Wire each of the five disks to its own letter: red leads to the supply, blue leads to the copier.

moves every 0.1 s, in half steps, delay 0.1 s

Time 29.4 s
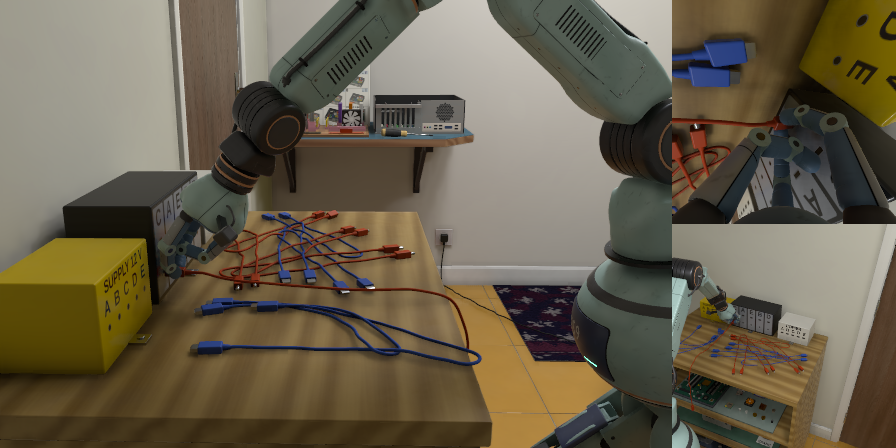C516 R440579464445583507418445516019t500529602i510498641m487503643e543475473

R493500502500500504500
R490500503501500509500
hold
hold
hold
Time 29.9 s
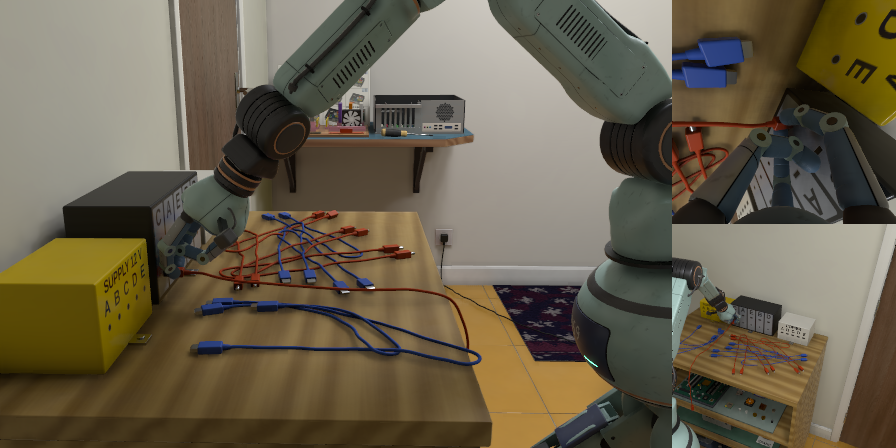C516 R440579464442581508420442516019t500529602i510497640m487503643e543475473

R489500500
R487500501
hold
hold
R496500500
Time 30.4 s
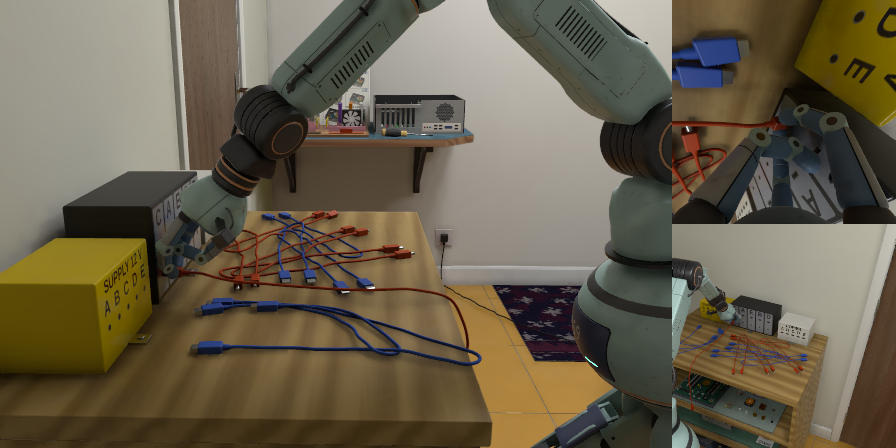C516 R439579464442581508420442516019t500529602i510497640m487502643e543475473

R500502500
R504502501
R506502500
hold
hold
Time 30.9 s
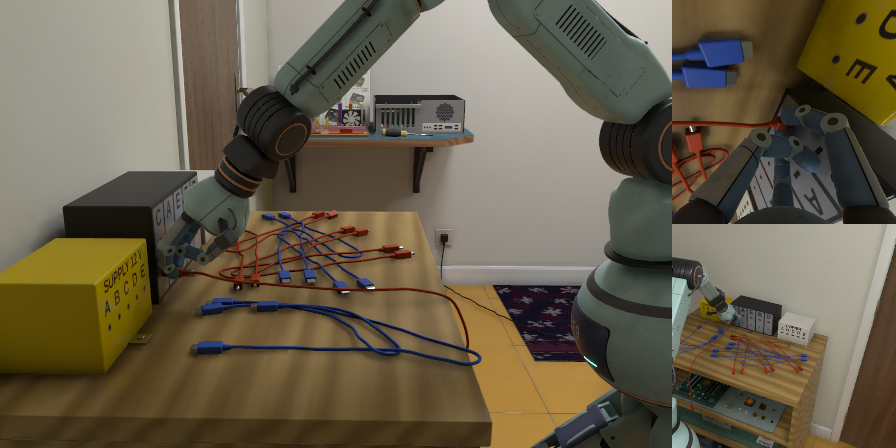C516 R440579464442581507420442516019t500529602i511500641m488504644e543475473

hold
Rt500499499i508505499m492504499
hold
Ri508504499m492504499
Rt500500501i511506502m492505501
Ri505506504m498503502
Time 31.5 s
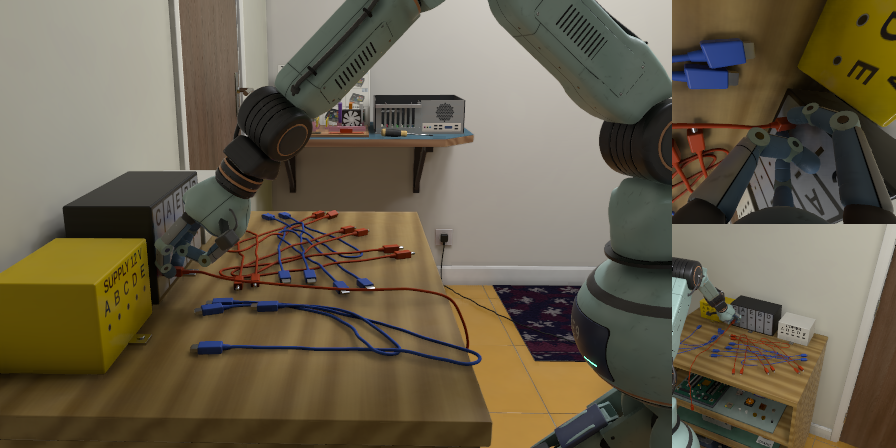C516 R440579464442581508420442516028t500528601i517504640m482508642e543475473

Ri499504504m501501503
Rm503500503
Ri493501502
Ri490501502
Ri490501501
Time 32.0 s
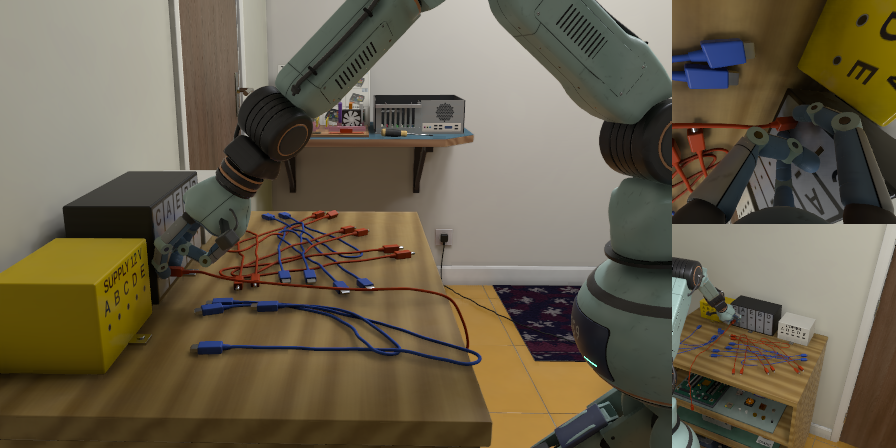C516 R440579464442581508420442516031t500528602i518509644m480511646e543475473

Ri494503502m501500500
Ri501505502
Ri508506502
Ri509508501
Ri508508499
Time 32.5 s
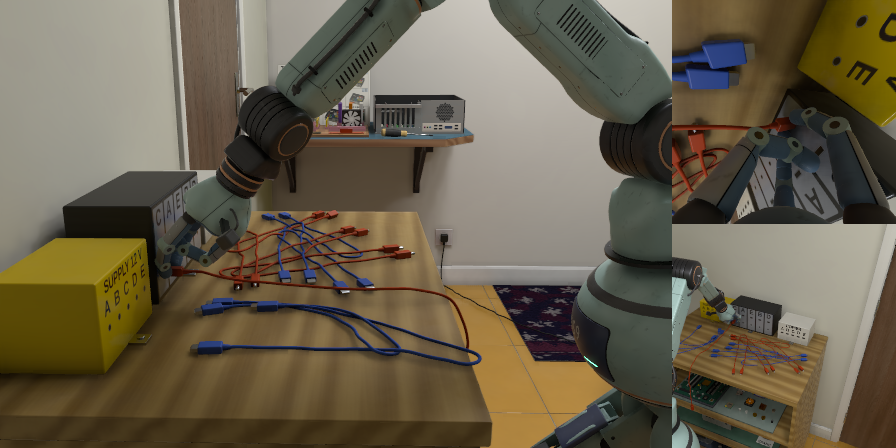C516 R440579464442581507420442516027t500528602i513509647m481511646e543475473

Ri508508499
Ri509510500
Ri509510503
Ri504508504
Ri498505503
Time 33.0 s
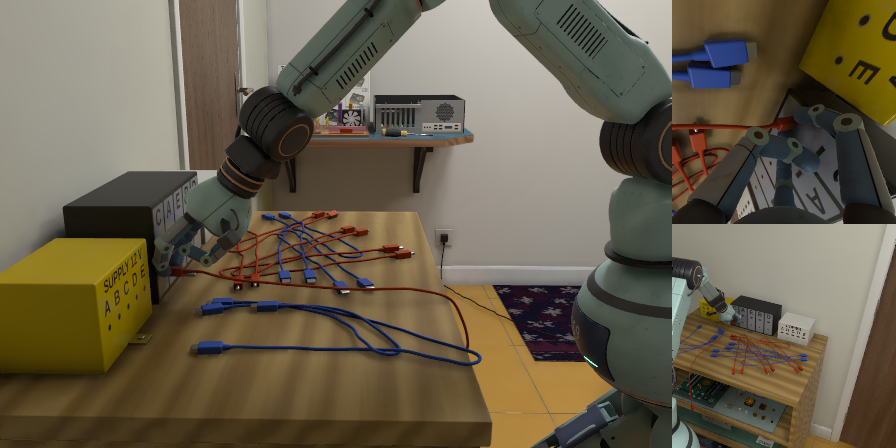C516 R441579464442581508420442516031t500528602i518512644m482511646e543475473

Ri493503502
Ri491503501
Ri492503501
Ri497505502
Ri502506503
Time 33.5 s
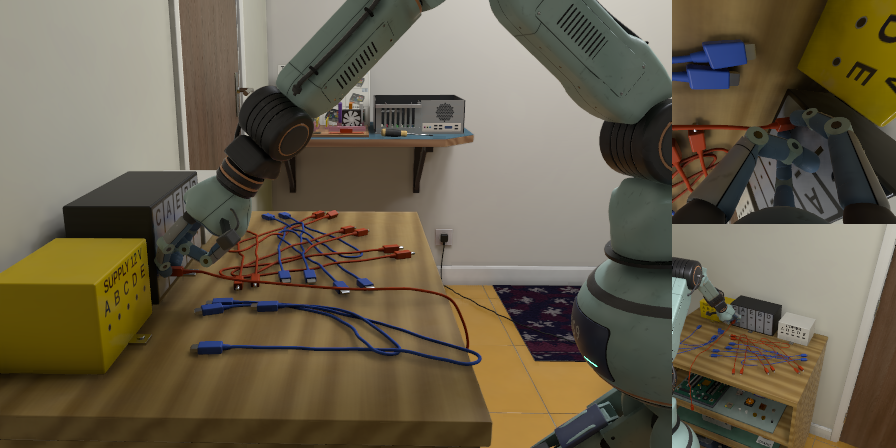C516 R441579463442581507421441516027t500528602i511510646m482511646e543475473

Ri508508502
R501496503i511508502
R509484499500500500500i510506500
R515472499501494498500i510506500
R517466506504482495500i508504499
R517472513507470494500i500498499
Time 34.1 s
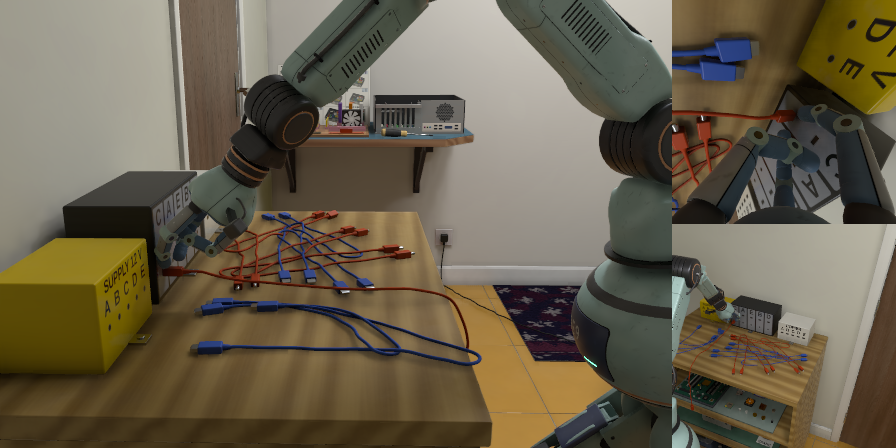C516 R443575464443582506419442513035t500528602i522516647m482511646e546472473

R518484515510460491500i496495500
R518492515511454489500i494495500
R520496516511448487500
R521498517514442486500
R523498517514436486500
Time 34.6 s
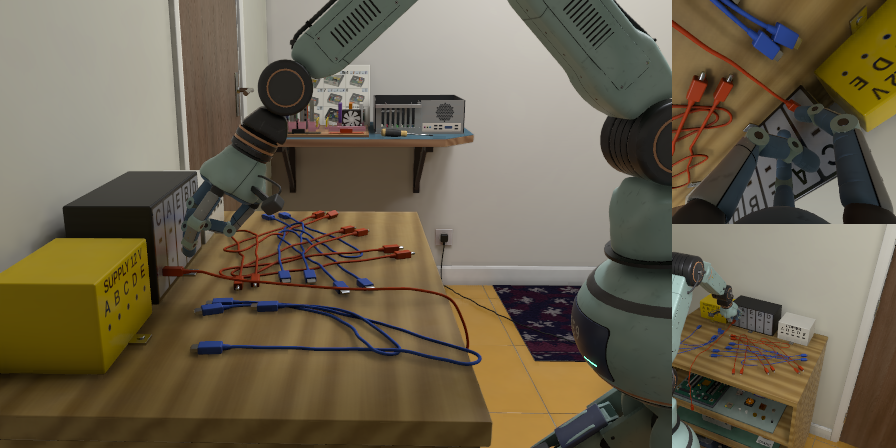C516 R448571468451587492417451473031t500528602i519511646m482511646e550468478

R524498520515434484500
R526498521516432485500
R526498521516434485500
R526498521516432485500
R524500520516434485500
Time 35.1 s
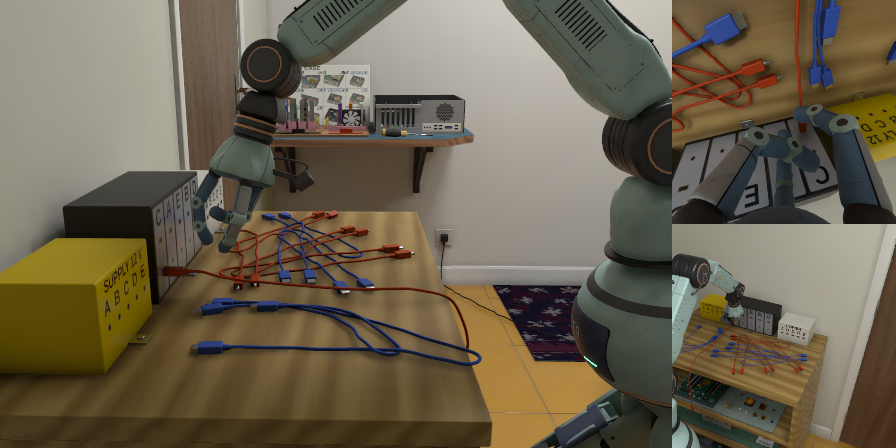C516 R456571473473594481446469422031t500528602i518511646m482511646e549469483

R524500520516434485500
R527500519515434484500
R525500518515438484500
R520500516514446486500
R515500510510462491500
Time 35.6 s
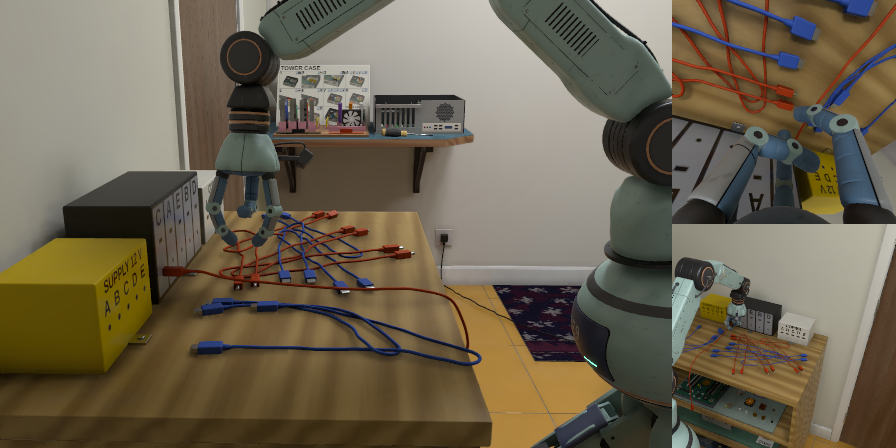C516 R464571479497599486499486401031t500528602i518511646m482511646e545472484

R507500505504484495500
R502500501501496498500
hold
hold
R502510505
R504524512
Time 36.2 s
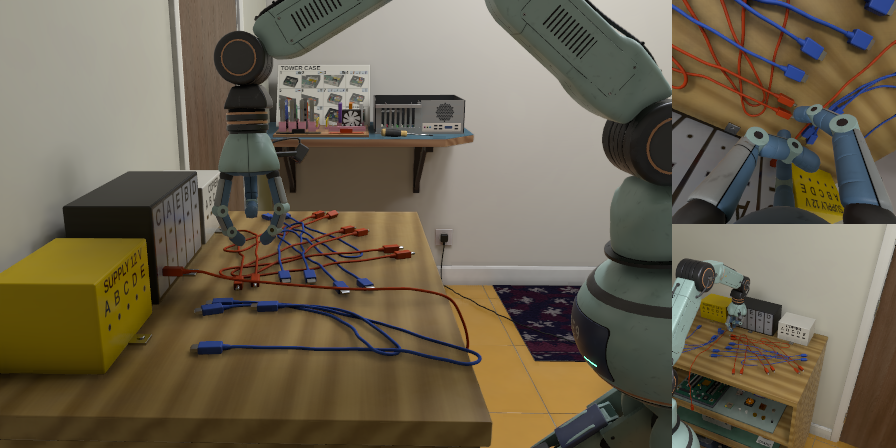C516 R465571480502599489510489401031t500528602i518511646m482511646e543474484

R504538519502502501500
R503546520
R503544514
R503538508
R500528504
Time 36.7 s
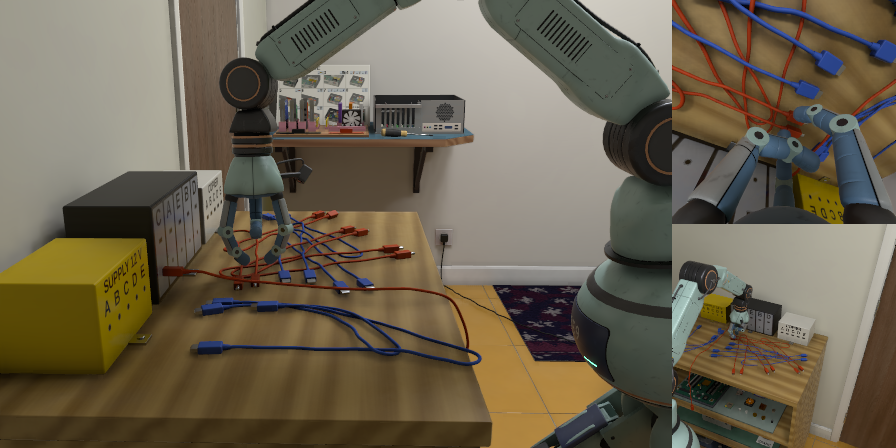C516 R466581484501599490510490401031t500528602i518511646m482511646e541477486

R499520502
hold
R500502500
hold
hold
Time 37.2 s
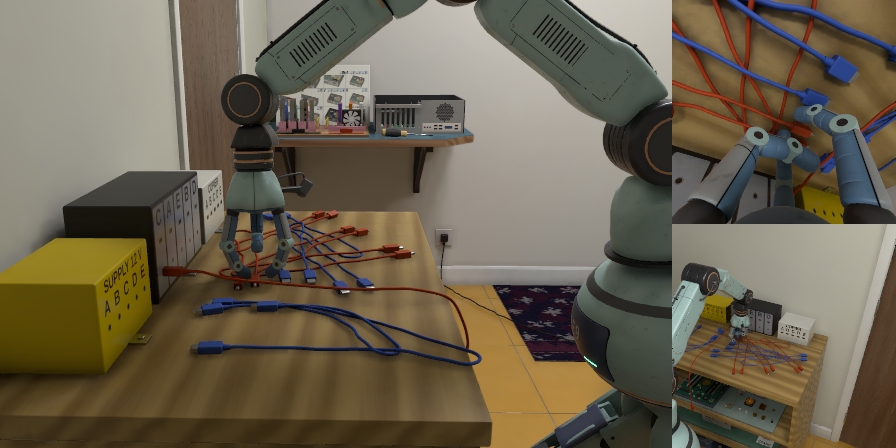C516 R466585484501600490510490401031t500528602i518511646m482511646e539479486

hold
Ri492495501m508495501
hold
Ri492495500m508495500
Ri494496499m507496499
Ri496497499
hold
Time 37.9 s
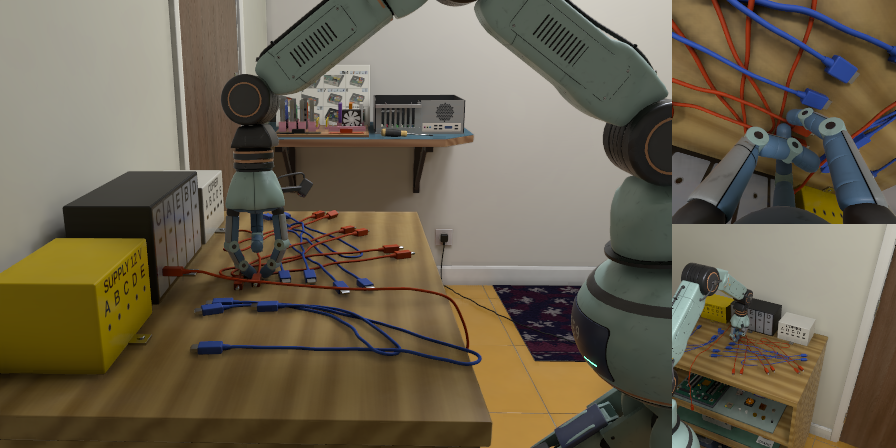C516 R466585484501600490510490401018t500528602i510506647m490506647e540478486

Ri497498499m504499499
Ri495498499m505498498
Rt500500499i493498499m506498498
Rt500500498i492498498m507498497
Ri492499496m508499496
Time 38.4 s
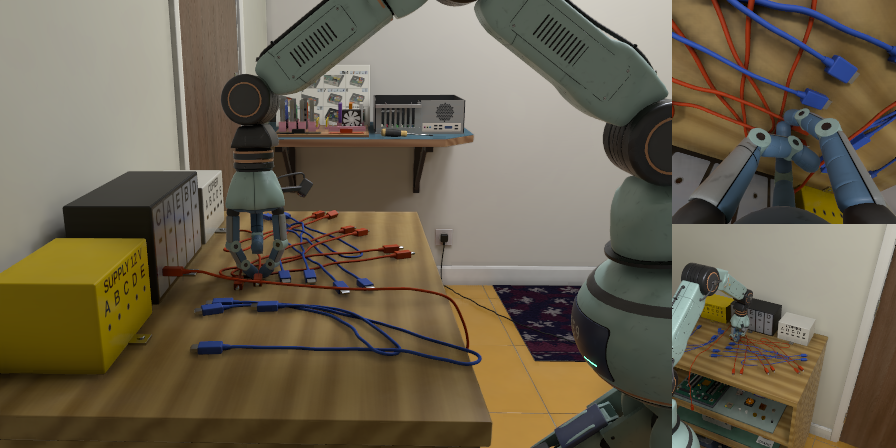C516 R466585484501600490510490401014t500528602i508504648m492504647e540478486

Ri492500495
hold
R508500501
R516500504
R519498507
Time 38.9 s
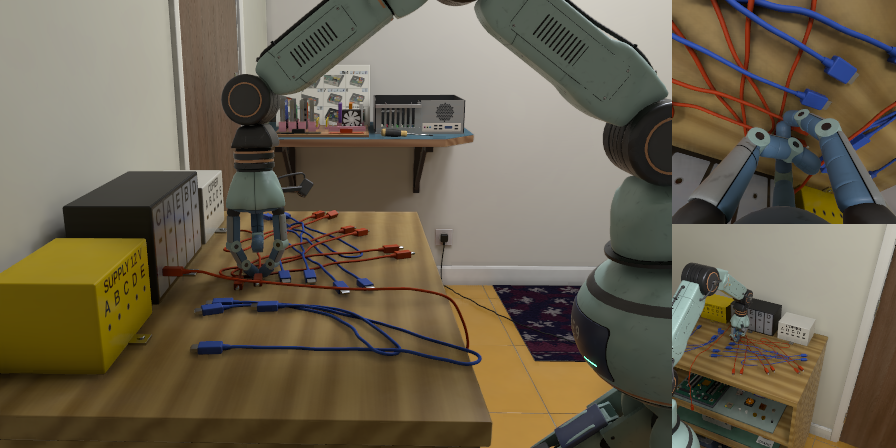C516 R467585484501600490510490401014t500528600i507504647m492504647e540478486

R517498506
hold
hold
R502500501500500500500
hold
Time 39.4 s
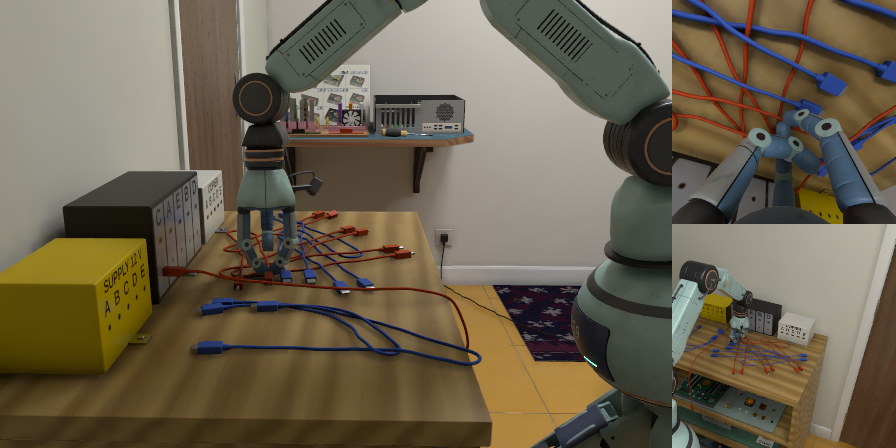C516 R470585486501600490509490401014t500528600i507504647m492504647e542476486

R500500500
Ri509505500m491505500
Rt500500501i508505500m492505500
Ri508505499m492504499
Rt500500502i509505500m492504500
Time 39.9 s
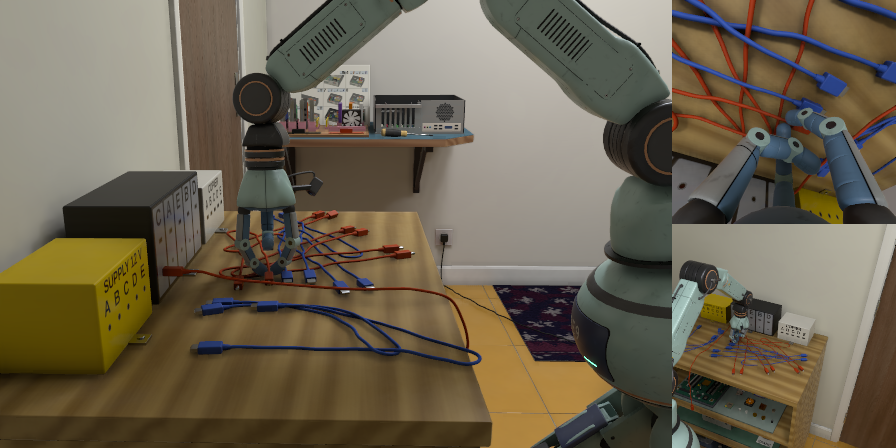C516 R470585486501600490509490401021t500528601i512506646m488506646e542476486

Ri504502501m496502501
Rm498501501
Rt500500498i499499501m501500501
hold
hold
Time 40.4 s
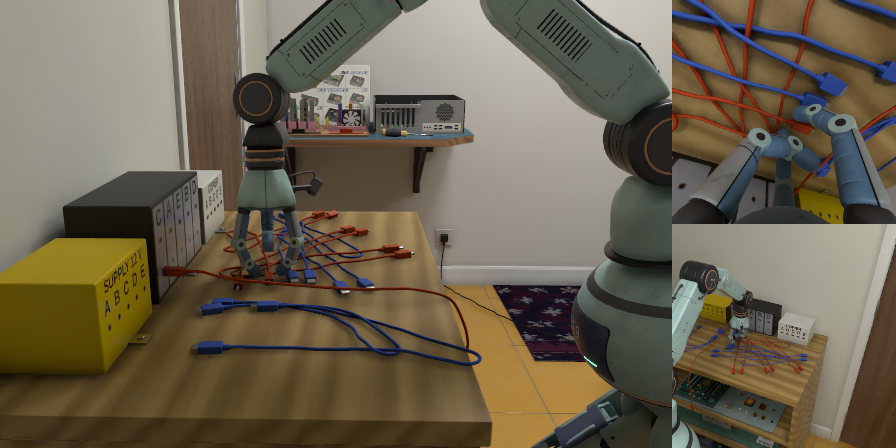C516 R470585486501600490509490401030t500528602i518510647m482510647e542476486

hold
R504486500t500500501
R507468498
R506450490t500500502
R501442481i501501500m499501500
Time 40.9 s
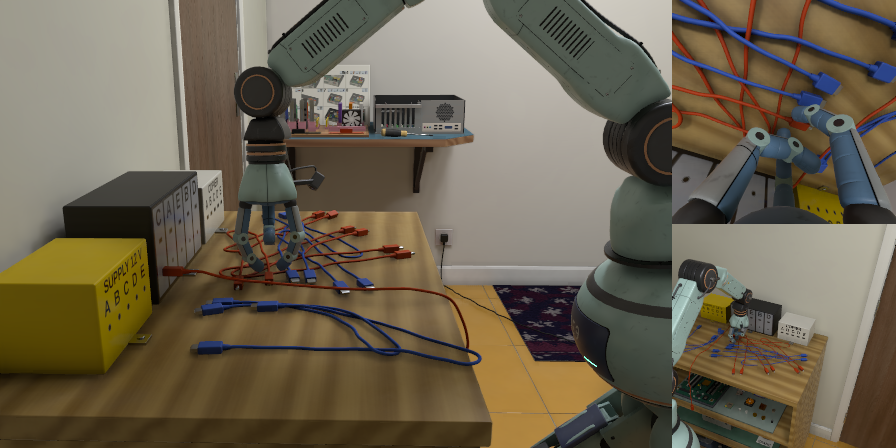C516 R471582485501600490509490401028t500528601i517509647m483509647e544474486

R497448480
R496464483m499501499
R495484492
R497496497
hold
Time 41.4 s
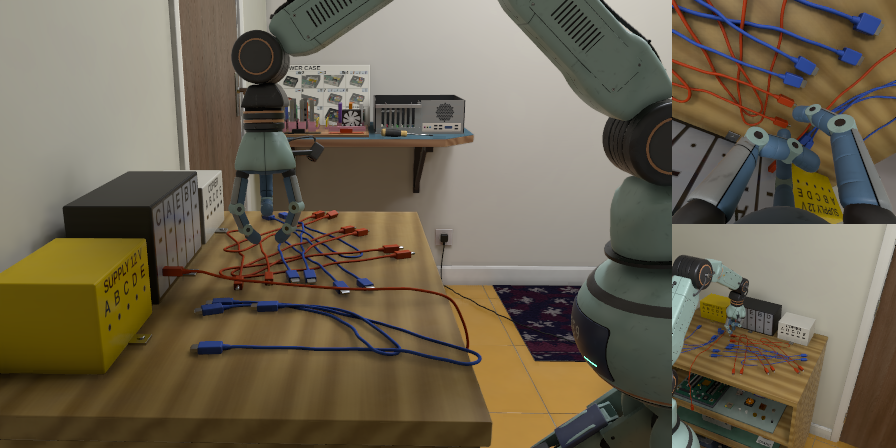C516 R471570481501600490509490401030t500528602i518510647m482510647e547470484

hold
R499514502
R499532504500498500500
R500552504498496499500
R500564504498496499500
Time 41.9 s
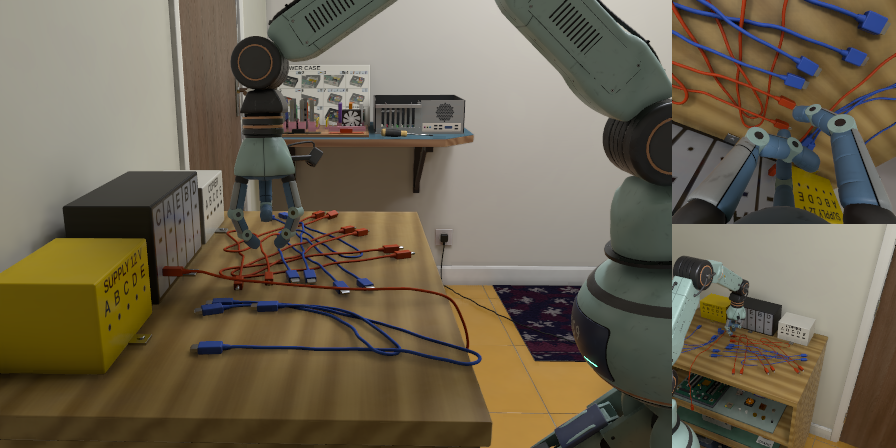C516 R470574481501600490510490401030t500528603i518510647m482510646e546471485

R498556506
R499540504
R501520503
hold
Ri501501500
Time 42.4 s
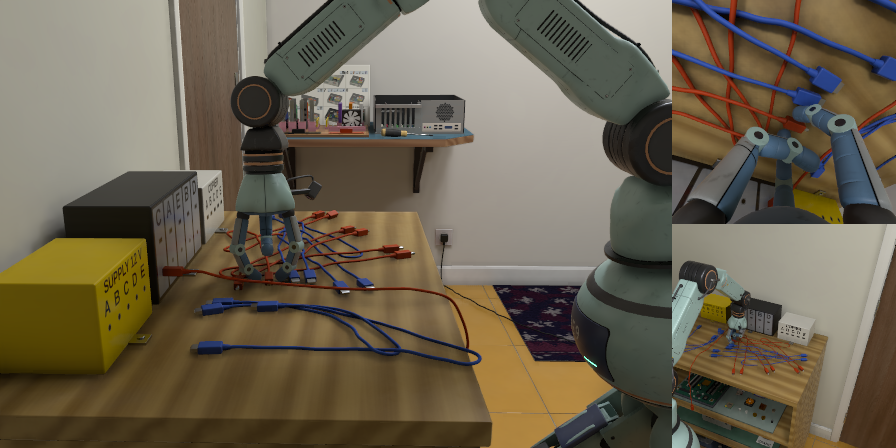C516 R470586482502599489512489401030t500528603i518510647m482510646e541476485

Ri502501500
Ri503501500
Rm500500501
R500498500i502500500
Ri499499500
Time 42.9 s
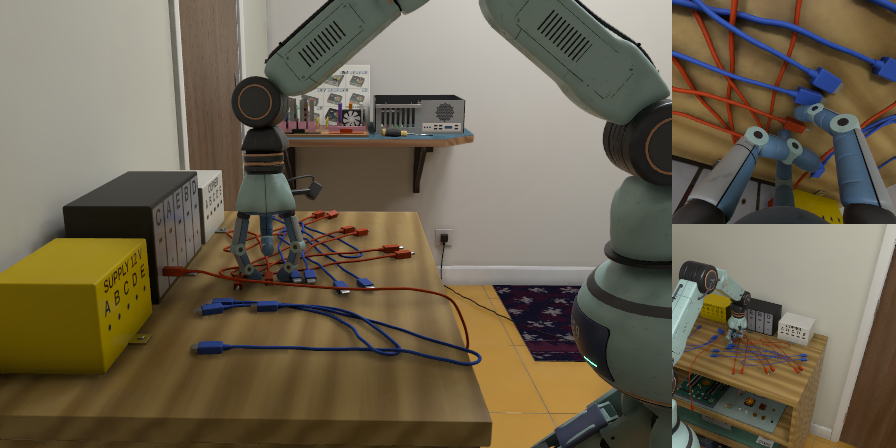C516 R470586482501599489512489401032t500528602i520511647m482511647e541476485

hold
hold
Ri499500500
Ri491496500m508495499
Ri483491491m517490491
Ri483490491m517490491
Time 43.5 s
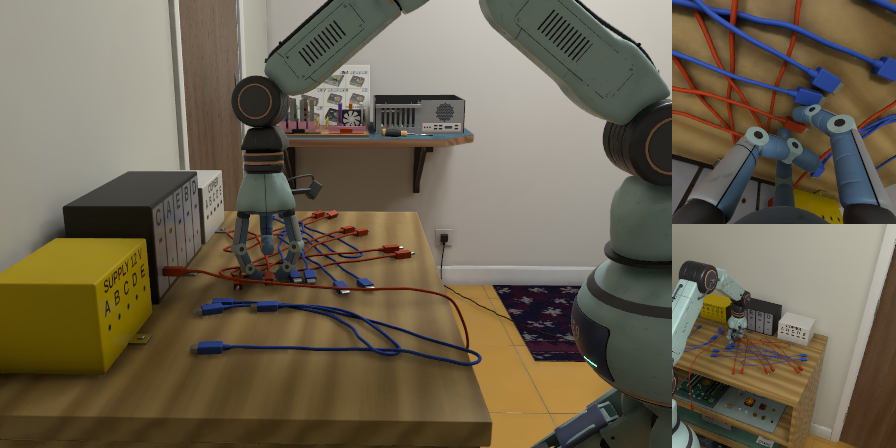C516 R470586482502599489512489401025t500528602i515509647m486508647e542476485

Ri484491490m517491490
Ri482494489m518495489
Ri481497489m519498489
Ri481499490
Rm518500491
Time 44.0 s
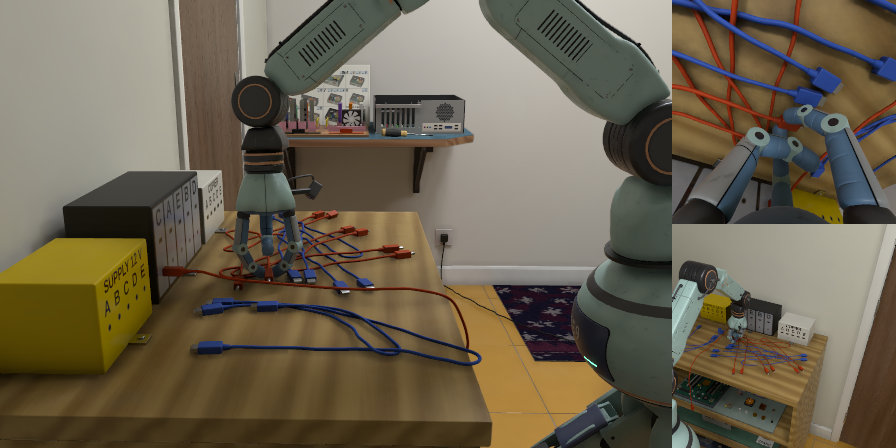C516 R470586482502599489512489401018t500528603i512501643m489501643e541476485

Rt500500498
hold
hold
R499482504
R496466509500502500500
R492464516499514502500
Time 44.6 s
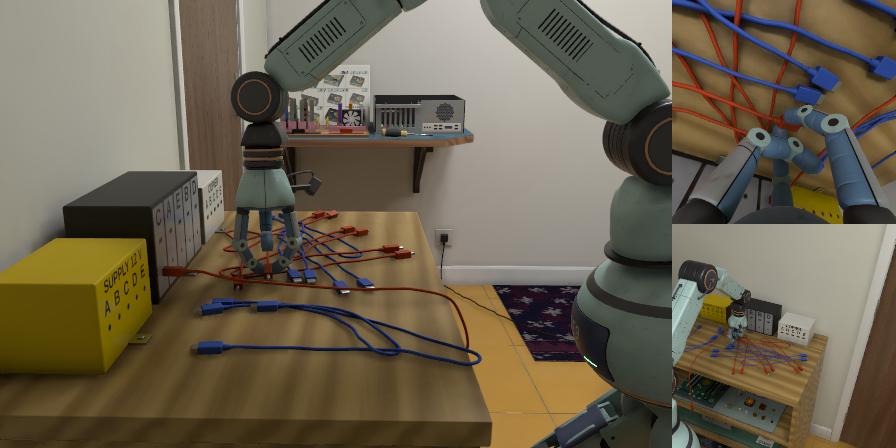C516 R470583483501599489512489401018t500528601i512502643m488501643e542476485

R486470520497528501500
R481478523497546503500
R479488522496562505500
R477494521493570506500
R475496520493570506500
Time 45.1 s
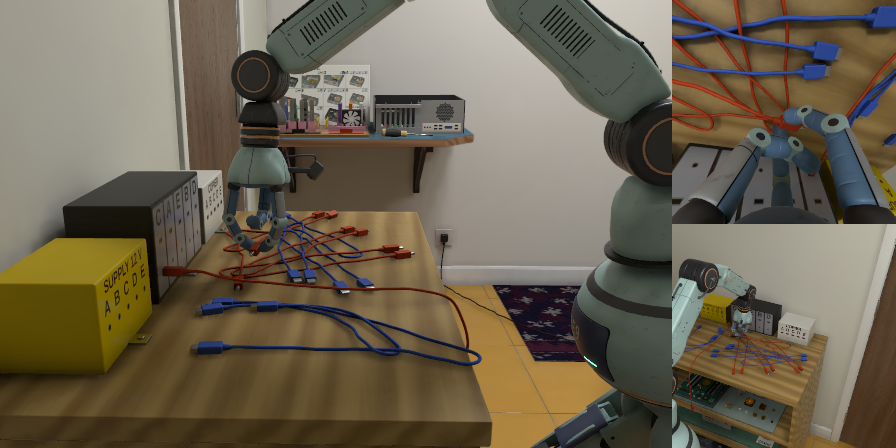C516 R465577489494599487472486405018t500528601i512502643m488501643e544473488

R474498522496570505500
R474500524496570505500
R474500522495568507500
R474498522495570507500
R474498522495572507500
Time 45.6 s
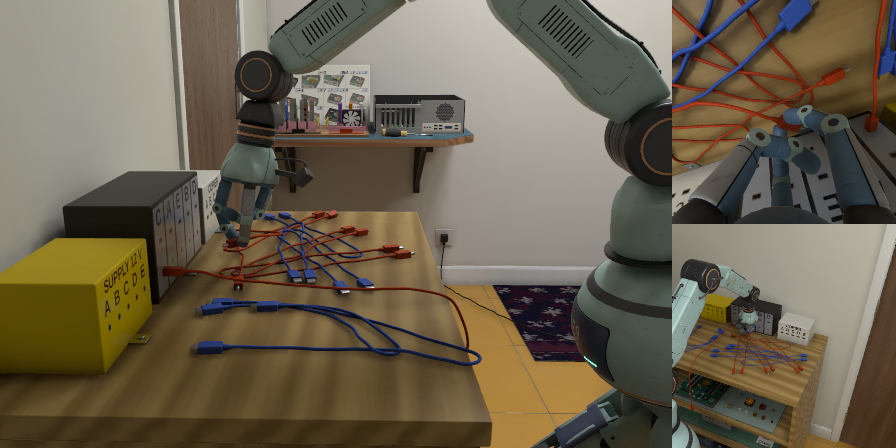C516 R458577495481598491421479443018t500528601i512502643m488501643e545473490

R473500520493570506500
R474502518494564504500
R475504516496558505500
R474506512499538504500
R476510508499516502500
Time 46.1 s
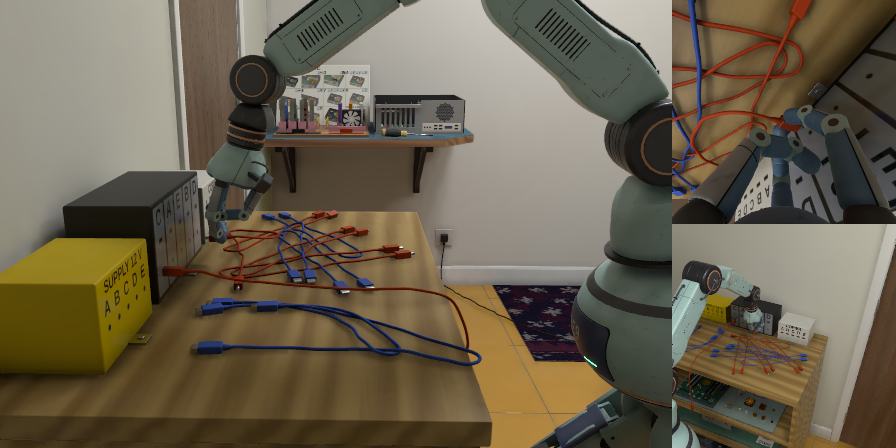C516 R450577500473596500404473498018t500528601i512502643m488501643e543475490

R483508504
hold
hold
hold
R494500500504502501500t500500501
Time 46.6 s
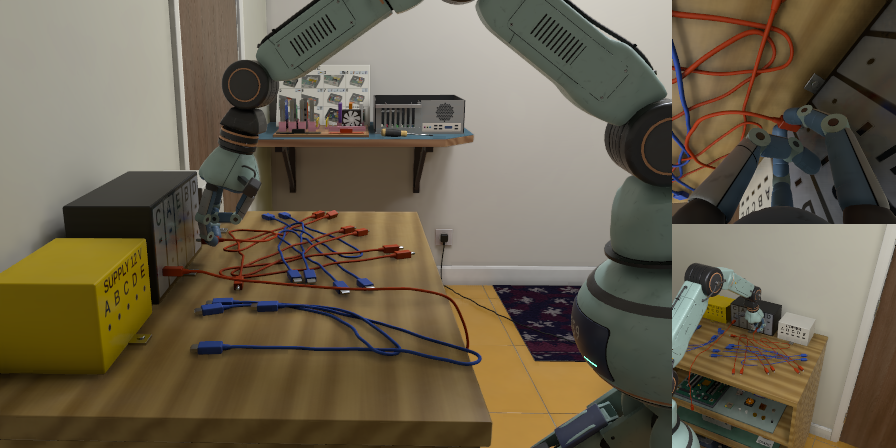C516 R448578501473596501404473502018t500528601i512502643m488501643e540478490

R489500500506502502500
R489500500t500500502
R493500502
R493500502
R494500500t500500498
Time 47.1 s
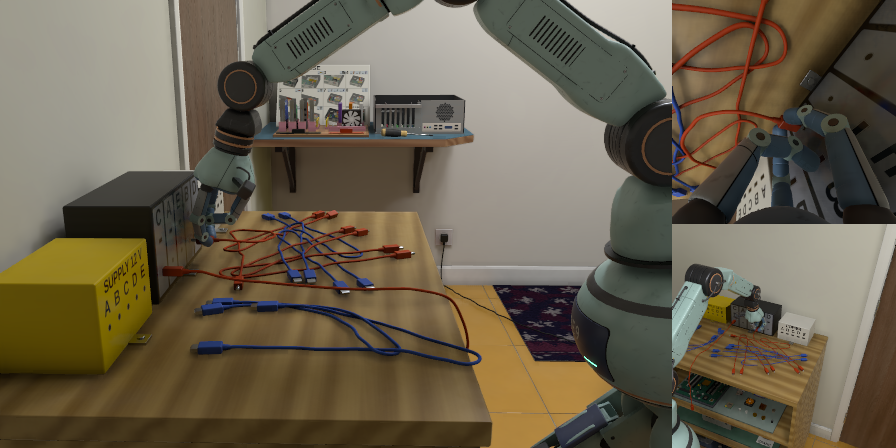C516 R445578501472596503404472502018t500528603i512502643m488501643e540479489

R494500500501500503500
R494500500502500507500
R493502502500500511500
R491502501499500513500
hold
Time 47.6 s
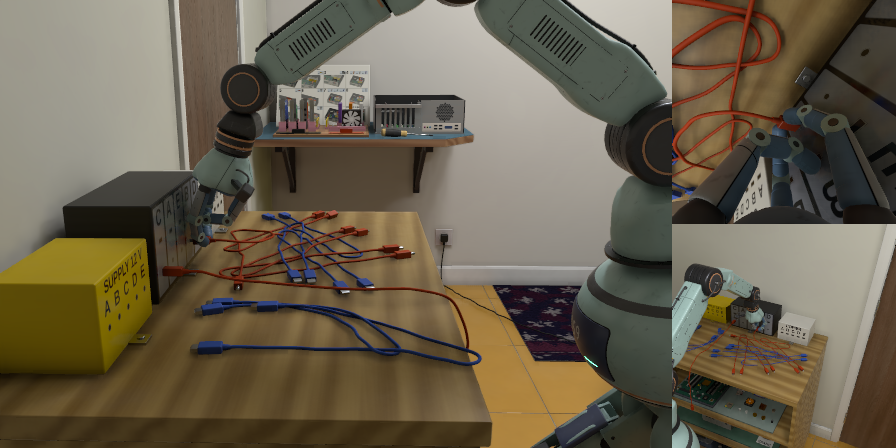C516 R444578501467594504406467502018t500528601i512501643m488500643e540479489

hold
hold
hold
R494500500501500509500
R489500500502500518500
R487500501502500522500
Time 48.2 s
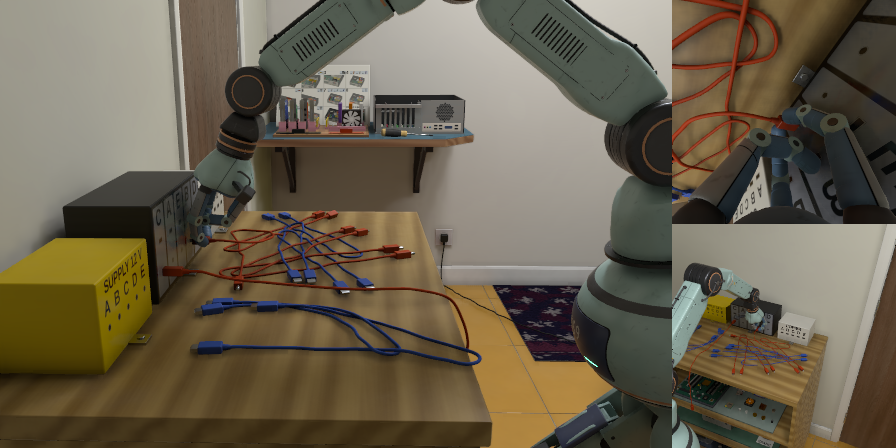C516 R443578501463593504407463502018t500528601i511500642m488499643e541477489

R487500501501500520500
R489500500501500513500
hold
R496500500
R500502500
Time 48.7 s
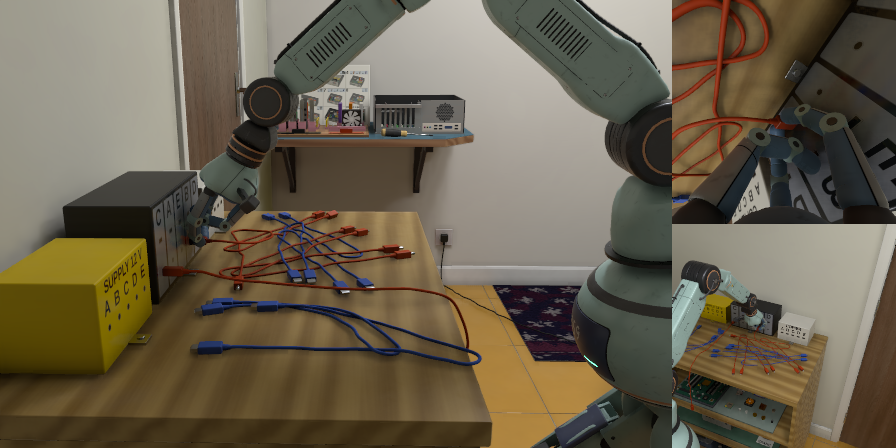C516 R442578501451587505413451501018t500528601i511498642m488498642e543475489

R504502500
R506502500
R504500500
hold
hold
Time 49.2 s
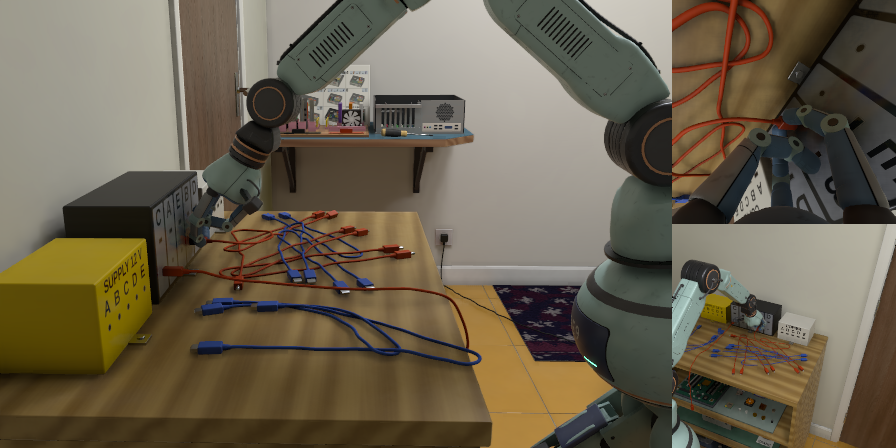C516 R443579501451587505413450501018t500528601i511501643m488501643e543474489

Rt500500499i500503498m500503498
Ri508505499m492505499
R500500500t500500501
Ri508504498m492504498
Rt500500502i507505502m494505502
Ri502504504m499505504
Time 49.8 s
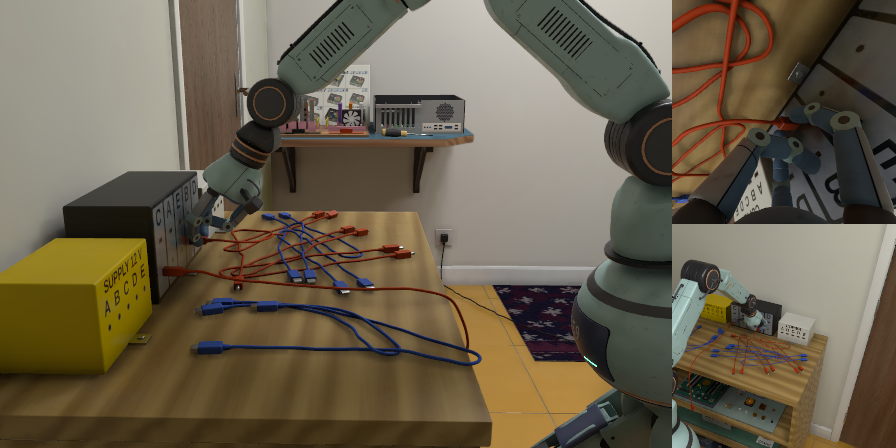C516 R443579501450587505413450501029t500528601i518506641m481505642e544474489

Rt500500501i498502503m502503503
Ri497501503m503502502
Rm503501501
Ri499501502
Rm501500501
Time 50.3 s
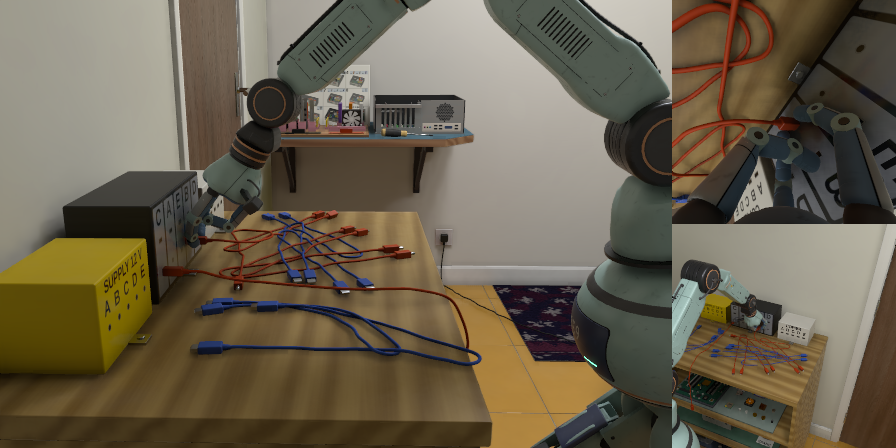C516 R443579501450587505413450501032t500528602i519510646m481511646e544474489

hold
R502498501
R507484498
R512468496500498500500
R520466493503486497500
